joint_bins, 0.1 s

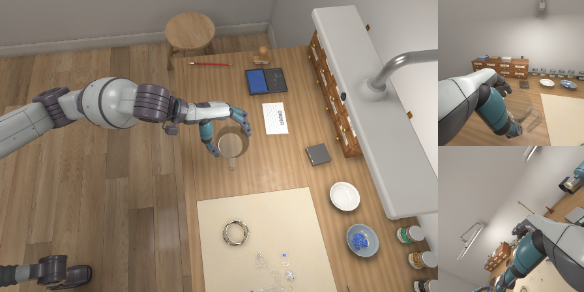R joints 67 52 -8 120 -107 43 -92, 757 -216 329, 26 96 -8, 96 -26 -4, 119, tips 21 -14 152, 30 130 154, 6 130 155. L joints 73 50 -19 109 40 -69 65, 856 347 134, 39 -41 -83, -87 -46 -18, 84, tips 21 -7 153, 30 -111 155, 6 -111 154. Torso joints 278. Camera 774 -3 871, 6 42 -91, 99 -13 0

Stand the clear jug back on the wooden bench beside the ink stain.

128 128 128 128 128 128 128 255 128 128 128 128 128 128 128 128 128 122 129 133 127 133 133 136 148 128 128 128 128 128 128 128 128 128 128
